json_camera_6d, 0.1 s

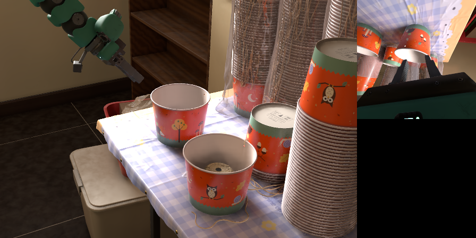R -115 -113 1255, 70 63 34, -32 -14 93, 44. Camera 689, 2 -87 -49
{"arm": {"position": [-0.115, -0.113, 1.255], "rotation": [-0.639, 0.763, -0.104, -0.324, -0.144, 0.935], "gripper": 0.044}}

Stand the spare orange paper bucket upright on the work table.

{"arm": {"position": [-0.108, -0.114, 1.262], "rotation": [-0.614, 0.778, -0.132, -0.370, -0.136, 0.919], "gripper": 0.044}}
